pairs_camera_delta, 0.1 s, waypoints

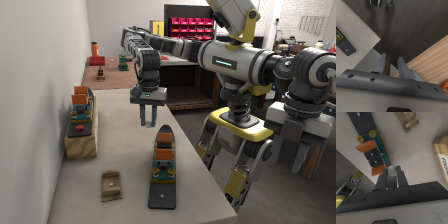R -66 35 767, -4 91 41, -99 -9 10, 25. L 255 108 494, -3 90 43, 75 31 -59, 34. Base. Camera 514, 3 -91 -42

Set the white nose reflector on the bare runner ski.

R: position x=+31 y=+3 z=+53 rotation rx=+0.4 ry=-0.3 rz=-0.8 grip=-25 | L: position x=+0 y=+0 z=+0 rotation rx=-0.2 ry=+0.4 rz=+0.1 | base forward=+0 left=+0 turn_left=+0.0
